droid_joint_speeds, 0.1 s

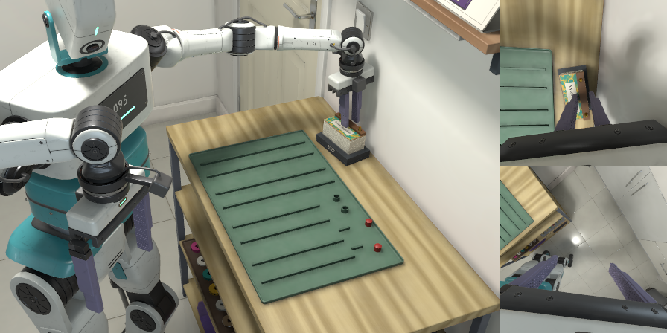R joints -12 127 32 104 -51 95 -150, 372 -347 405, 0 0 -100, 0 -100 0, 128. L joints 53 67 -45 50 -109 84 -56, 455 665 98, 6 6 -100, 56 82 9, 28. Torso joints 393. Base. Camera 837 -898 1149, -32 72 -61, 91 41 0

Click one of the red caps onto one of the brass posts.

[0.01, -0.01, 0.00, 0.00, 0.00, 0.00, 0.00, 0.00, 0.11, 0.07, 0.01, 0.13, -0.01, 0.16, -0.03, 0.78, 0.000, 0.000, 0.000, 0.00]
